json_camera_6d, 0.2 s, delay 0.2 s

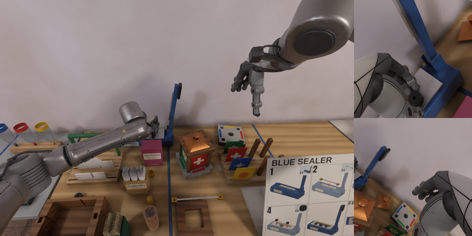R 192 -55 464, 0 76 65, -10 -64 76, 104, tips 9 -10 133, 25 112 135, 7 113 135, -11 113 131. L -122 78 812, -2 76 64, -32 61 -73, 29, tips 15 -29 134, 25 -73 135, 7 -74 135, -11 -44 67. Base. Head -6 40. Camera 669, 0 -76 -65
{"right": {"position": [0.192, -0.055, 0.464], "rotation": [-0.995, 0.063, -0.076, -0.099, -0.644, 0.759], "gripper": 0.104, "thumb": [0.009, -0.010, 0.133], "index": [0.025, 0.112, 0.135], "middle": [0.007, 0.113, 0.135], "ring": [-0.011, 0.113, 0.131]}, "left": {"position": [-0.122, 0.078, 0.812], "rotation": [0.948, 0.216, -0.233, -0.317, 0.607, -0.729], "gripper": 0.029, "thumb": [0.015, -0.029, 0.134], "index": [0.025, -0.073, 0.135], "middle": [0.007, -0.074, 0.135], "ring": [-0.011, -0.044, 0.067]}, "base": [0.000, 0.000, 0.000], "head": [-0.098, 0.701]}

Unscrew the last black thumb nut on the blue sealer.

{"right": {"position": [0.192, -0.055, 0.464], "rotation": [-0.995, 0.064, -0.075, -0.099, -0.643, 0.759], "gripper": 0.104, "thumb": [0.009, -0.010, 0.133], "index": [0.025, 0.112, 0.135], "middle": [0.007, 0.113, 0.135], "ring": [-0.011, 0.113, 0.131]}, "left": {"position": [-0.124, 0.077, 0.812], "rotation": [0.431, 0.587, -0.686, -0.902, 0.274, -0.333], "gripper": 0.031, "thumb": [0.015, -0.028, 0.135], "index": [0.025, -0.074, 0.136], "middle": [0.007, -0.074, 0.135], "ring": [-0.011, -0.044, 0.070]}, "base": [0.000, 0.000, 0.000], "head": [-0.098, 0.701]}
